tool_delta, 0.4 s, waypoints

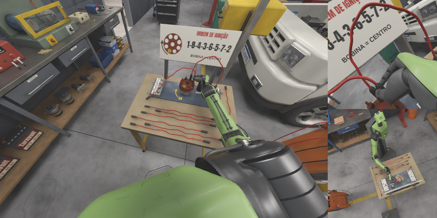R 229 528 636, -55 38 74, 80 1 60, 3, tips 15 34 124, 16 59 125, 7 45 63, -10 43 55. Base. Head -18 56. Camera 698, 0 83 56, 100 0 0

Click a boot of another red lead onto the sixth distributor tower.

R485501503502506505497t503518494i503483493m500500500r500500500 B500500500
